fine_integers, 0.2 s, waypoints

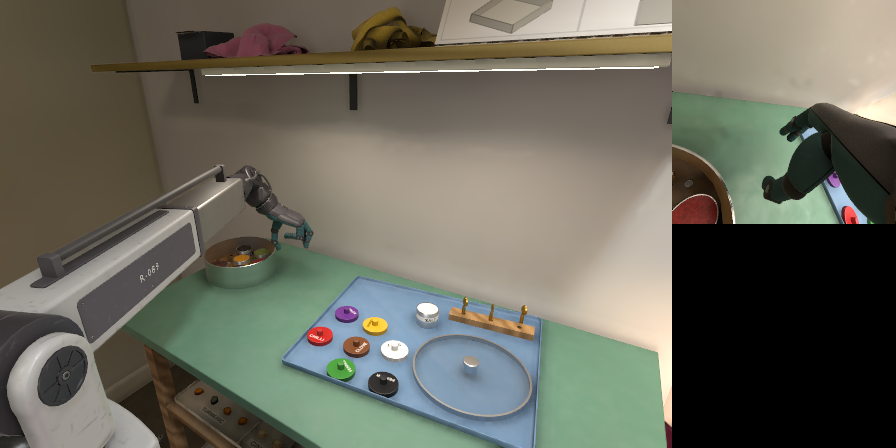R 796 7 111, 0 1 -100, 51 -86 0, 64, tips 15 8 122, 24 87 123, 6 87 123, -9 32 78, -18 32 70. Base. Camera -137 -440 586, 88 29 -38, 31 -95 -3
79641,731,11095,-30256,-8252,-47,6391,1529,820,12176,2354,8740,12311,648,8681,12296,-869,3171,7817,-1846,3235,7025,0,0,0

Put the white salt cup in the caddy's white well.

77612,-5837,10489,-30313,-8234,-9,6416,1536,730,12184,2348,8734,12312,644,8701,12297,-873,3161,7785,-1824,3268,7093,-2,2,0
